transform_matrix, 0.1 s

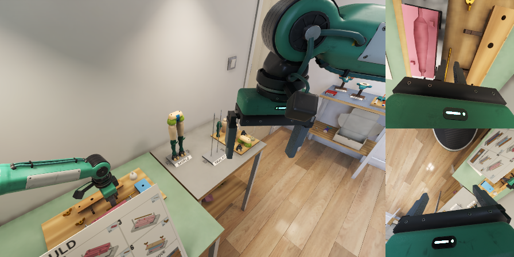R 401 -140 1246, 0 0 -100, 0 100 0, 110. L 602 333 792, -1 0 -100, 74 67 -1, 20. Base. Camera 144 -1 1479, 82 -2 -57, -3 -100 0
right matrix: -1.000 0.001 -0.003 0.401 0.001 1.000 -0.001 -0.140 0.003 -0.001 -1.000 1.246; gripper: 0.110
left matrix: -0.669 0.743 -0.007 0.602 0.743 0.669 -0.003 0.333 0.003 -0.007 -1.000 0.792; gripper: 0.020
base: 0.000 0.000 0.000

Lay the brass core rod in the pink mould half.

right matrix: -1.000 0.001 -0.002 0.400 0.001 1.000 -0.001 -0.140 0.002 -0.001 -1.000 1.247
left matrix: -0.671 0.741 -0.006 0.603 0.741 0.671 -0.004 0.333 0.001 -0.007 -1.000 0.792
